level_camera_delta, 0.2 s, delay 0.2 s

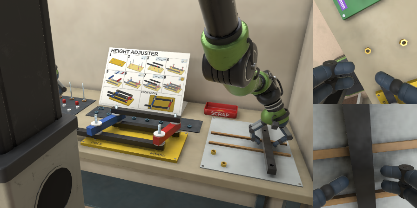R 410 485 822, -9 100 3, -95 -9 29, 43, tips 0 -31 129, 12 29 130, -12 29 130. L -400 371 901, -5 100 -5, 73 7 67, 27, tips 0 22 130, 12 -22 131, -12 -22 131. Base. Camera 496, 1 38 93, 100 -2 0

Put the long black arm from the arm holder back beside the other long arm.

R500500500500500500486t500508500i500492500m500492500 L500500500500500500501t500500500i500501500m500500500 B500500500
